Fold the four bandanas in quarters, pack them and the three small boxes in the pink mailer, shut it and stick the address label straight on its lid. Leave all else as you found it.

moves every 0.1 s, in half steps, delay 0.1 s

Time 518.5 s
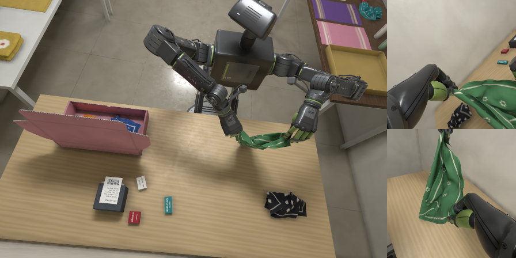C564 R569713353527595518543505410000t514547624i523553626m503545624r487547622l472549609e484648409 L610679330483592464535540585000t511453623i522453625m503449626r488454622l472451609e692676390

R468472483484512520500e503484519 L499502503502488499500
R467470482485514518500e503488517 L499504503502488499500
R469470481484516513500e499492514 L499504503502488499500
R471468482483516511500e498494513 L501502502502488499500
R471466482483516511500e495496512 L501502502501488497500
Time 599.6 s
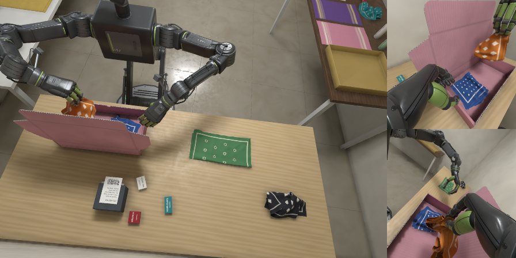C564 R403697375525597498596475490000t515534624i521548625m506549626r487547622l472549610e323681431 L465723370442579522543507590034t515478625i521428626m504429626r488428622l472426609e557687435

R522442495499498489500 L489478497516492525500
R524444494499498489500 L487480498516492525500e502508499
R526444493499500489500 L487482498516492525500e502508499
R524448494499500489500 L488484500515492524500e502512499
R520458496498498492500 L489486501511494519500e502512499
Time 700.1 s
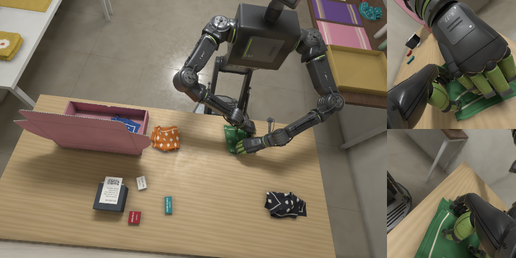C564 R600769379501600500600499505056t515511624i521582625m504582625r488583622l473585610e511687395 L599769350499600500600501505056t515489625i521417625m504418625r487418621l472415610e685703387

Ri501501501
Lt500499499i500501500m500498500
Rt500506500i500495500m500496500r500495500l500496500 Lt500495499i500505500m500504500r500505500l500504500
Rt500505500 Lt500495500
Rt500505500i500495500m500495500r500495500 Lt500495500i500505500m500504500r500505500
Rt500505500i500495500m500495500r500495500l500497500 L502508503t500495500i500505500m500504500r500505500l500503500
Ri500495500m500495500r500495500l500497500 Lt500495500i500505500m500504500r500505500l500503500
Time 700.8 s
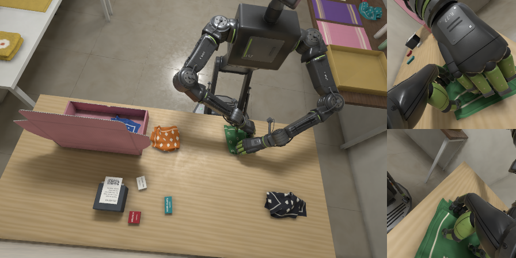C564 R600769379501600500600499505049t515513624i521578625m504577625r488577622l473581610e511687395 L599769350499600500600501505050t515487624i521421625m504423625r487424621l472420610e685703387

Rt500505500i500495500m500495500r500495500l500497500 Li500505500m500504500r500505500l500503500
Rt500499500i500495500m500496500r500495500l500497500 Lt500495500i500505500m500504500r500505500l500503500
Rt500499500i500495500m500496500r500495500l500497500 Li500505500m500504500r500505500l500503500
Ri500495500m500496500r500495500l500497500 Lt500495500i500505500m500504500r500505500l500504500
Ri500495500m500496500r500495500l500497500 Lt501500500i500506500m500504500r500505500l500504500
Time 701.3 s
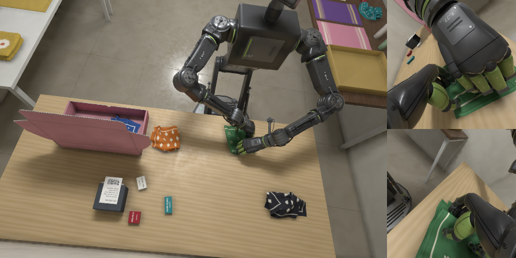C564 R600769379501600500600499505043t515513624i521572626m504570625r488569622l473576610e511687395 L599769350499600500600501505041t515484624i521426626m504429625r487432621l472425610e685703387

Ri500494500m500496500r500495500l500497500 L502506503501500497500m500504500r500505500l500504500
R497508502i500494500m500496500r500495500l500496500 Li500506499m500504500r500505500l500504500
Ri500494500m500496500r500495500l500496500 L504508503t500501500i500506499m500504500r500505500l500505500
Rt500501500i500494500m500496500r500495500l500496500 L504508503i500506500m500504500r500505500l500505500
Ri500494500m500496500r500495500l500495500 Lm500504500r500505500l500505500
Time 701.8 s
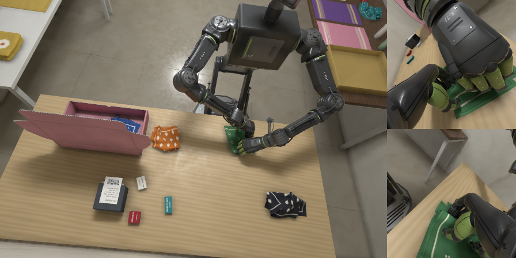C564 R600769379501600500600499505037t515513624i521565626m504564625r488561622l473570610e511687395 L599769350499600500600501505035t515484624i521433625m504435625r487440622l472432610e685703387

R497506502i500493500m500495500r500495500l500495500 Li500504500m500504500r500505500l500506500
Ri500493499m500495500r500494500l500494500 Li500506500m500504501r500505500l500506500
R497508502i500493499m500495500r500494500l500494500 L504510503i500506500m500504501r500505500l500506500
Ri500494500m500495500r500494500l500494500 Li500506500m500505500r500505500l500506500
Ri500495500m500495500r500494500l500494500 Li500507500m500505500r500505500l500506500
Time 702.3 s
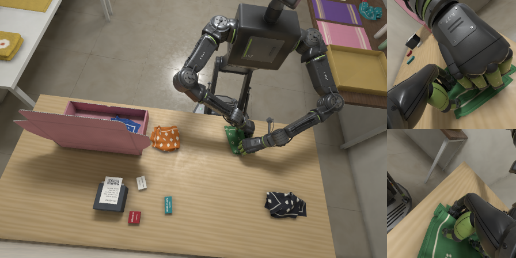C564 R600769379501600500600499505029t515513624i521557625m504557625r488553622l472562610e511687395 L599769350499600500600501505031t515485624i521437626m504441626r487446622l472440610e685703387

Ri500495500m500495500r500495500l500494500 L506508503i500507500m500505500r500505500l501506500
Ri500494499m500495500l500494500 Li500502499m500505500r500504500l501506500
Ri500494499m500495500l500494499 Lm500505500l500506499
Ri500495499m500495500l500494499 L504510503m500505499
Rt500511499i500498499m500500499l500495500 Lm500505500
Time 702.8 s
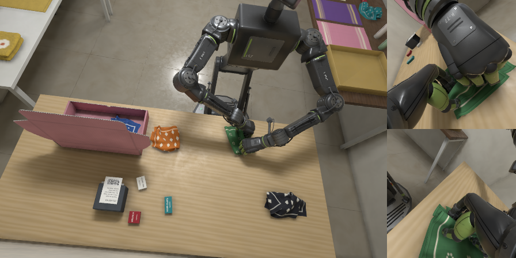C564 R600769379501600500600499505020t515513624i521549625m504549625r488547622l472552609e511687395 L599769350499600500600501505024t515485624i521442625m504449625r487453622l472450609e685703387

Rt501517499i499497499m500499499 Lt500492500m500499500r500498500l500498500
Rt501520498i499495498m500498499 Lt501487500i500502500m500500499
R501506502500500500500m500497499 Lt501483498i500505499m500501499r500499500l501499500
R502506503t501513498i500495498m500496499 Lt501485498i500506499m500503500r500501500
L504508503t501487498i500506499m500504500r500502500l500502500
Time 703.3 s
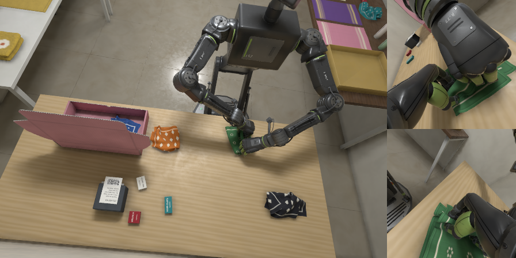C564 R600769379500600500600500505004t515527624i521546624m504546624r488547622l472549610e511687395 L599770350500600500600500505009t515473623i521446624m504451624r487451622l473449609e685702387

Lm500504499
Rt501511498i499496498 Lt500492498i499504499m500504499
L502506503t500492498i499504499
hold
hold
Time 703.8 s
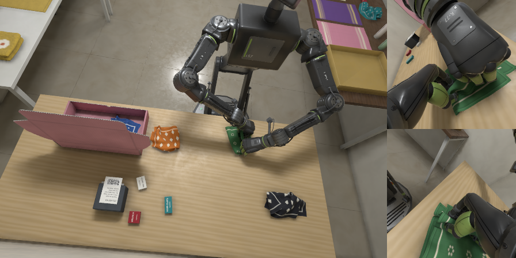C564 R600769379500600500600500505003t515528624i521546624m504546625r488547622l472549610e511687395 L599770350500600500600500505003t515470624i520450624m504455624r487453622l472451609e685703387

Lt500491499
Rt502516496i499492497m501496498 Lt501485496i500506498m500503499
R499504503t502520494i499491496m501495498 L501504502t501482495i500508497m500504498
R499502503i499490496 L501504502t501481494i500509497
L501502502i499508497
Rt502519494 Li499508497
Rt502520494 Lt501481494i499508497
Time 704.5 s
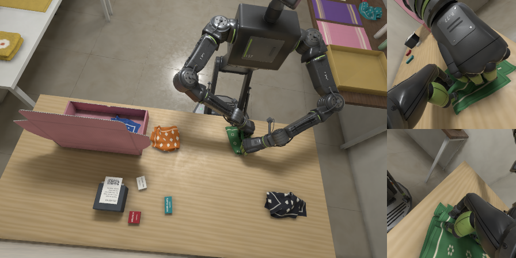C564 R600769379500600500600500505002t515528624i520545624m505546625r488547622l472549610e511687395 L599769350500600500600500505001t516469624i521452624m503454625r487453622l472451609e685702387

Li499509497
hold
Rt502521494 Lt501480494
Li499509496
hold
R499502503 L499500503i500510496
R497490504 L498488501498502501500t502480493
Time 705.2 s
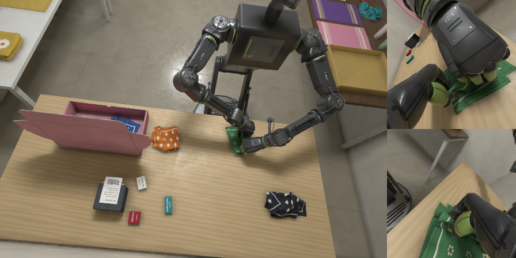C564 R600769379500600500600500505002t515529624i520546624m505546625r488547622l472549610e511687395 L599769351500600500600500505000t515468624i520451625m503454625r487453622l472451609e685702387

R495474503499502498500 L496472500
R493454499497504499500 L488454500497504502500t501479493i498511495
R490442499497504499500 L486442499497504502500
R486438496496504497500e476458511 L482438496496504500500
R481440495496504500500e477460513 L476440495496506500500m502506497e482466485
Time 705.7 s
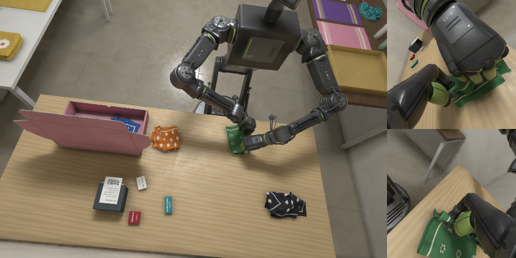C564 R597757378501600497600499502002t515529624i520546624m505547626r488547622l472549610e506679397 L596758349499600497600501502000t516468624i521452625m503453625r487453622l472451609e685697385

R480442493496506500500e476466515 L474442494496506500500e478468485
R478444489496506500500 L472442490496504500500
R475444491496504500500 L470444491496504500500
R476442493496504500500 L470444491494506501500
R476442495496506500500 L471442493
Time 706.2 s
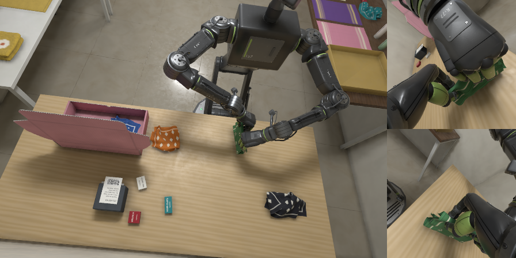C564 R590742375501600493600499497002t515529624i520546624m505547626r488547622l472549610e499671403 L588742347498600493600502496000t516467624i521452625m504453626r487453622l472451609e679689381

R476444495496504500500 L472444495496504500500
R476442493496504500500e480472522 L472442495496504500500
R476442495 L473444497496502500500
R476442495498502501500 L473444497496502500500e473466492
R476446497498502501500 L473444497497504499500
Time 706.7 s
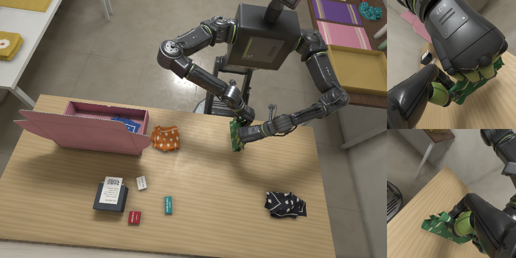C564 R583727372501599489600499494002t515529624i520546624m505547626r488547622l472549610e493664410 L580727345498599489600501493000t516467624i521452625m504453626r487453622l472451609e672681379

R481456499498502501500 L478456498
R487470498498502501500 L486470499498500501500
R496484500 L496484500498500501500
R501494502
hold
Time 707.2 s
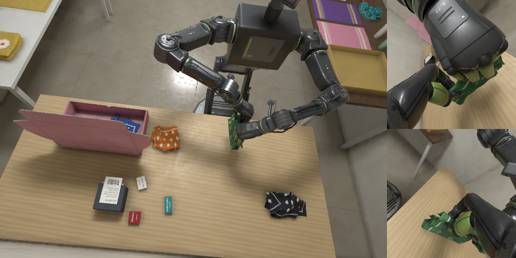C564 R580720372500599488600499493002t514529624i520546624m505547626r488547622l472549610e490662413 L576720344498599488600501492000t516467624i521452625m504453626r487453622l472451609e668678378

hold
hold
hold
hold
R503498501
L504498503
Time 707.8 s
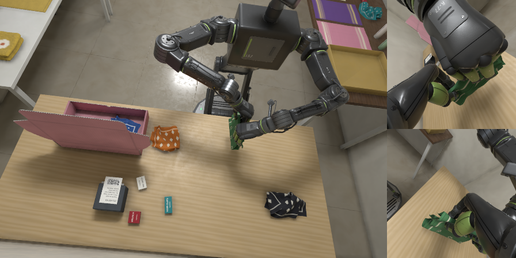C564 R580720372500599488600499493002t515529624i520546624m505547626r488547622l472549610e490662412 L576720344498599488600501492000t516467624i521452625m504453626r487453622l472451609e668678378

R504498503
hold
hold
hold
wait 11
B500498500
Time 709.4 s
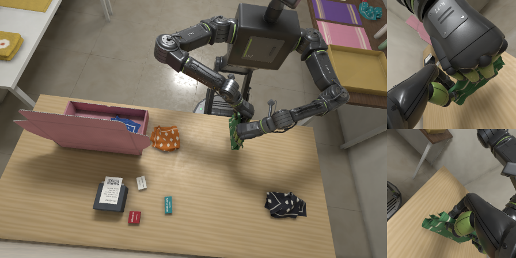C564 R580720372500599488600499493002t515529624i520546624m505547626r488547622l472549610e491661412 L577720344498599488600501492000t516467624i521452625m504453626r487453622l472451609e668678378

B500495500
B500490500
B500485500
L497498502 B499481500
B499476499
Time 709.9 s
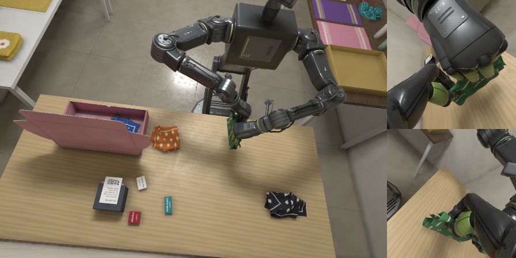C564 R574720372500599488600499493002t515529624i520546624m505547626r488547622l472549610e484661413 L571720345498599488600502492000t516467624i521452625m504453626r487453622l472451609e662678379

B499472499
B499468500
B499464500
B499459499
B499455499
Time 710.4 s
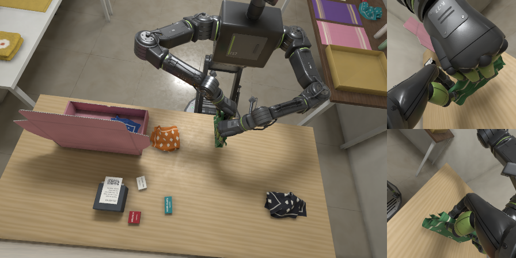C564 R558720374500599488600499493002t515529624i520546624m505547626r488547622l472549610e470661415 L554720346497599488600502492000t516467624i521452625m504453626r487453622l472451609e648678380

B499453499
B499450499
B498446499
B498444500
B499442500
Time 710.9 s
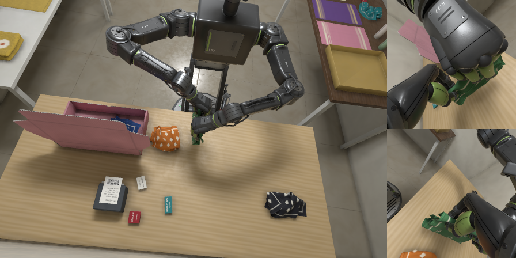C564 R527720377500599488600499492002t515529624i520546624m505547626r488547622l472549610e437661418 L523720350498599488600501491000t516467624i521452625m504453626r487453622l472451609e614678383

B499440499
B498438499
B498437499
B498436499
B498435499
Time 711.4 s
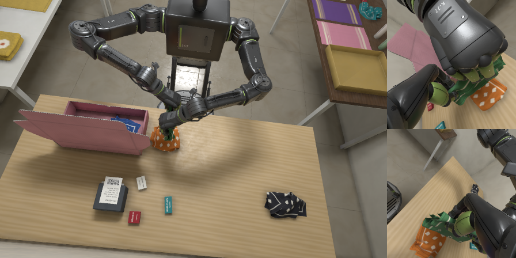C564 R496720381500599488600499492002t514529624i520546624m505547626r488548622l472549610e410662421 L492720353498599488600501491000t516467624i521452625m504453626r487453622l472451609e587678386

B498436499
B498435499
B498434499
B499436499
B499437499
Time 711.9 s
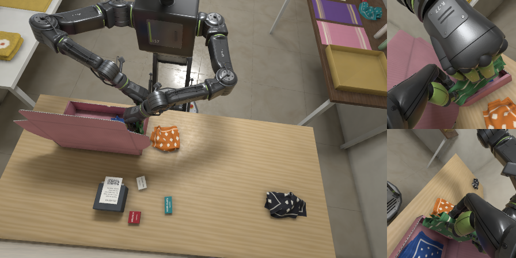C564 R456720385500599488600499492002t514529624i520546624m505547626r488548622l472549610e367661427 L452720357498599488600501491000t516467624i521452625m504453626r487453622l472451609e544678390

B498439499
B498440499
B498443499
B499445499
B499448499
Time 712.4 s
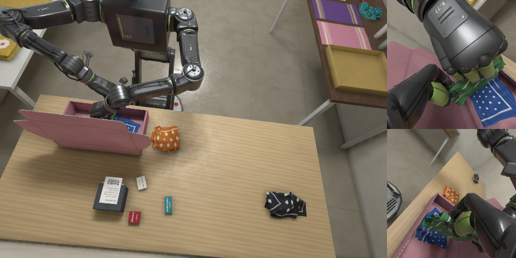C564 R423720389500599488600499491002t514529624i520546624m505547626r488548622l472549610e335661431 L419720361498599488600501490000t516467624i521452625m504453626r487453622l472451609e512678394

B499451500
B498454500
B498457499
B499461499
B499465500
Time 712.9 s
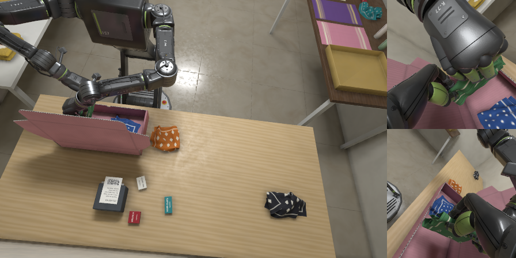C564 R398720392500599488600499491002t514529624i520546624m505547626r488547622l472549610e310661434 L394720364498599488599501490000t516467624i521452625m504453626r487453622l472451609e487678396

B499469500
B500474500
B500479499
B499483500
B499487500
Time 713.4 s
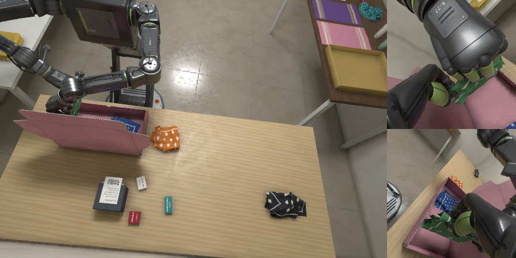C564 R385720393500599488600499491002t514529624i520546624m505547626r488548622l472549610e296661435 L381720365498599488599501490000t516467624i521452625m504453626r487453622l472451609e473678398

B500492500
hold
hold
hold
hold
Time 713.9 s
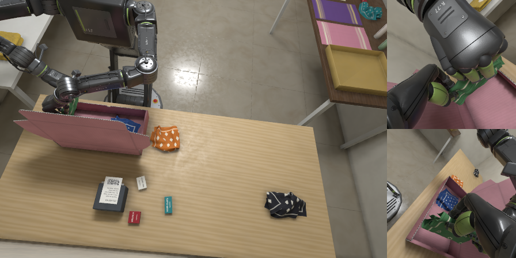C564 R383720393500599488600499491002t514529624i520546624m505547626r488548622l472549610e294661435 L379720365497599488599501490000t516467624i521452625m504453626r487453622l472451609e471678398

hold
hold
hold
hold
hold
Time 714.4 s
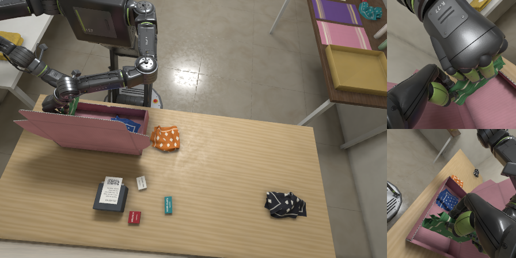C564 R383720393500599488600499491002t514529624i520546624m505547626r488548622l472549610e294662436 L379720366498599488599501490000t516467624i521452625m504453626r487453622l472451609e471678398

hold
hold
hold
hold
hold
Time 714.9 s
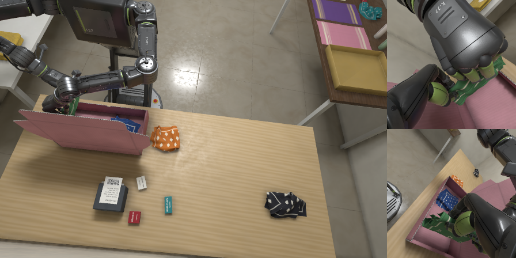C564 R383720393500599488600499491002t514529624i520546624m505547626r488548622l472549610e294662436 L379720366498599488599501490000t516467624i521452625m504453626r487453622l472451609e471678398

hold
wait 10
R496510497499500498500 L496510497499500498500
R491524491500498496500 L492522490499498494500
R485538485499498494500 L488536486500498491500
R484546484498498492500 L488546482499498489500
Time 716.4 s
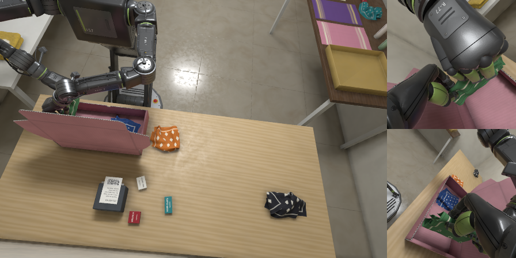C564 R381725391503599488600496492002t514529624i520546624m505547626r488548622l472549610e293666436 L377725363502599488600497491000t516467624i521452625m504453626r487453622l472451609e467679398

R487552484499498489500 L489550483498496488500
R491550489499498489500 L492548486498496488500
R495550491499498489500 L497550490498496488500
R499554494498496488500e496546505 L501552493497496486500
R503556496498496480500e494556510 L503552494497498481500
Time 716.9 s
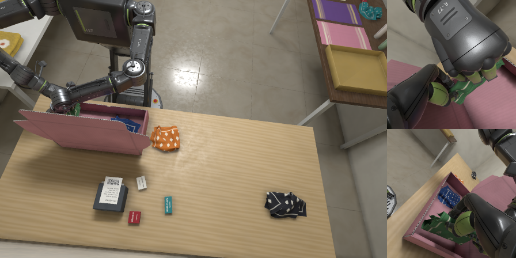C564 R379738387513598487599486494002t514529624i520546624m505547626r487548622l472549610e291676437 L375738360513598487599486494000t516467624i521452625m504453626r487453622l472451609e459683398

R505558497497496474500e494568515 L504554495497498474500
R510550501498496471500 L511546499497496470500
R517536502497496470500 L518532499495496471500
R530526501497496470500 L529522498495496471500
R541522500497496470500 L540518498497496470500e472512507
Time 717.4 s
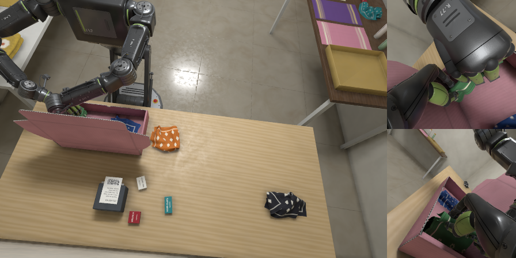C564 R382751386538591486592461498002t514529624i520546624m505547626r487548622l472549610e290694441 L379751358538591486592461498000t516467624i521452625m504453626r487453622l472451609e447685399

R547514499498496471500 L546512497498496471500e483520507
R550510500497496474500 L549510498497496474500
R544506501497498479500 L540506498497498479500
R530504501498498485500 L530500500498500485500
R516500505 L515496503
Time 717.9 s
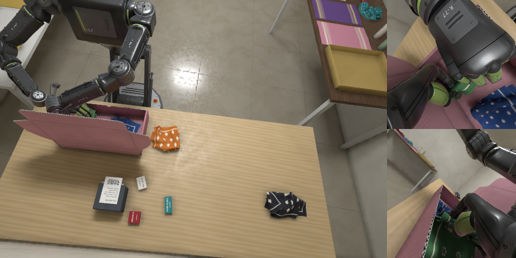C564 R394754385559579485580441501002t514529624i520546624m505547626r487548622l472549610e297710442 L391754357559580486581441501000t516468624i521452625m504453626r487453622l472451609e444687400

hold
R504496503500500500500 L503498501500498500500
hold
L503498501500500500500
hold
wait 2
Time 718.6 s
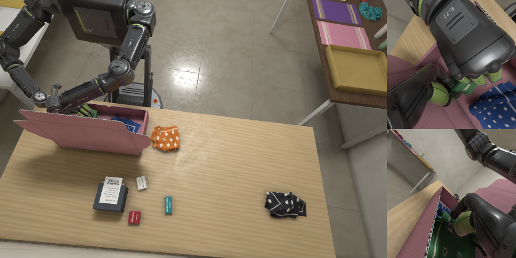C564 R396754385560578486579439501002t514529624i520546624m505547626r487548622l472549610e298712442 L392754357560578486579439502000t516468624i521452625m504453626r487453622l472451609e444687400

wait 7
R502502503501500502500 L501502502499500503500
R504508503500500504500 L501508502500502504500
R504512503500502509500 L504512503500502509500
R502514503501502511500 L504512503501502511500
R499512503501502513500 L501512502501502513500
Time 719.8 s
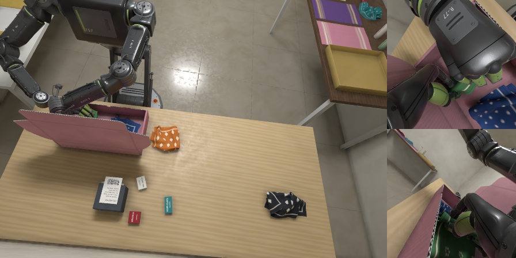C564 R396757385556582485582443500002t514529624i520546624m505547626r487548622l472549610e298711441 L392757357556582485583444501000t516468624i521452625m504453626r487453622l472451609e447689400

R499512503502502515500 L499512503502502515500
R499512503502502515500 L499512503502502515500
R499510503502502515500 L498512501502502515500
R497510502502502515500 L497512502502502515500
R495510503501502513500 L499510503501502513500
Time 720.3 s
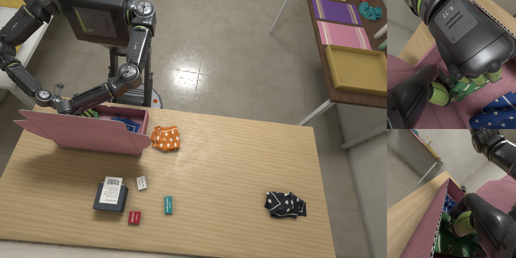C564 R395760385545588486589454498002t514529624i520546624m505547626r487548622l472549610e298707438 L391761357545588486589454499000t516467624i521452625m504453626r487453622l472451609e452692400

R497508502500502512500 L499506503500502512500
R498504501500500509500 L499504503500500509500
L499502503
L501500502
hold
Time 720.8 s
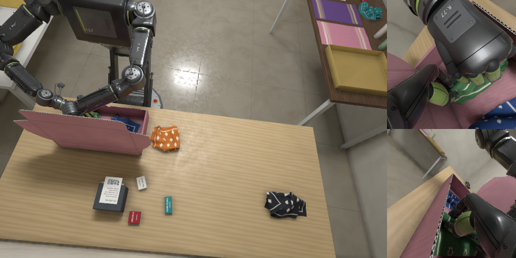C564 R393762385538591486592461498002t514529624i520546624m505547626r487548622l472549610e299703435 L390763357538591486592461498000t516467624i521452625m504453626r487453622l472451609e456695400

hold
R502502503498502505500 L502500503500502504500
R502504503500502512500 L502504503501502511500
R503504501501502518500 L503506501501502518500
R503506501503502521500 L503508501501502522500
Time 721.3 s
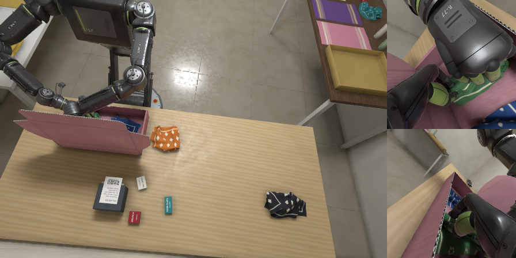C564 R393764385531594486595469497002t514529624i520546624m505547626r487548622l472549610e299699432 L389764358531594486595468497000t516467624i521452625m504453626r487453622l472451609e459697400

R503506501501502522500 L504508503502502524500
R501506502501504522500e524444464 L502508503502502524500
R501504502501504522500 L501508502501504522500
R503504501501502522500 L501508502503504521500
R503504501501502518500 L501506502503502517500
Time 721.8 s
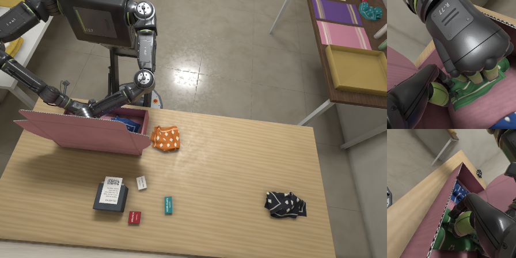C564 R393766386512598487599487494002t514529624i520545624m505547626r487548622l472549610e304687425 L389766358512598487599488494000t516467624i521452625m504453626r487453622l472451609e466702402

R500504500501502513500 L504506503501500511500
Re513486490
L501502502499500503500
hold
hold
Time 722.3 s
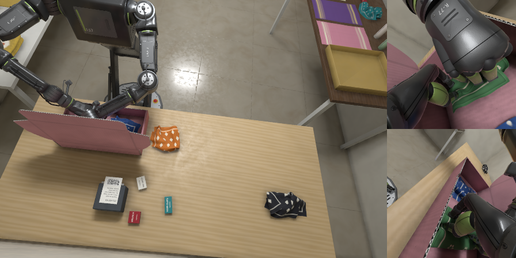C564 R392767385504599487600495493002t514528624i520545624m505547625r488548622l472549610e310680420 L388767358504599487600495494000t516467624i521451625m504453626r487453622l472451609e469706403

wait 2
R501500502500500504500 L503504501501502502500
R501502502501500506500 L503506501500502504500
R501504502501500506500 L504506503501500506500
R501504502501502506500t503522493 L504506503501500506500
Re513490490
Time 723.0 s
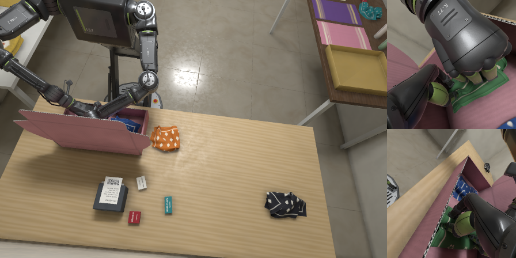C564 R392767385501599488600498493002t514528624i520545624m505546625r488548622l472549610e312678419 L388767358500599487600499493000t516467624i521451625m504453626r487453622l472451609e470707404

hold
hold
L503504501
hold
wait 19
R502498503499498494500 L504500503501500493500
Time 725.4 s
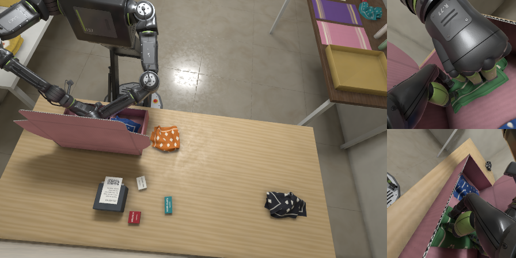C564 R392768385499599488600500492002t514528624i520545624m505546625r488548622l472549610e313676418 L388768358499599488600501493000t516467624i521451625m504452626r487453622l472451609e470708404

R502494503499498487500 L504496503498498485500
R502488503500498479500 L503490501499498478500
R505484504499496473500 L505484502499498473500
R506482503498496471500 L505482502498496471500
R506482503498498471500 L508480502495496471500
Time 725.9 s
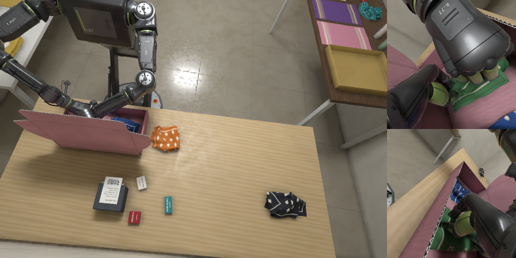C564 R394765386516598487598483495002t514529624i520545624m505547626r488548622l472549610e303690426 L390765358516598487598483494000t516467624i521451625m504452626r487453622l472451609e465701401

R510482501498498471500 L510478501495496471500
R513482502497496470500 L513478499498496471500
R514482501498496471500 L513478499498496471500
R514482501498496471500 L516476500498496471500
R520478503498496471500 L521476500498496471500
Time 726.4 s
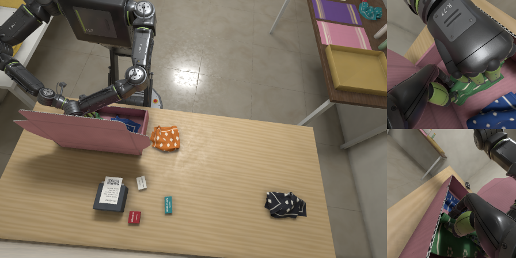C564 R397760385543589486590457498002t514529624i520545624m505547626r488548622l472549610e300706436 L393760357543589486590456499000t516467624i521451625m504453626r487453622l472451609e456693399

R524478503498496471500 L521476500498498471500
R528476501499496473500 L522474499497498474500
R525478500498498476500 L525474500498496476500
R522480502497498483500 L522478499499498482500
R515488503500498491500 L514486501499500489500e491486500
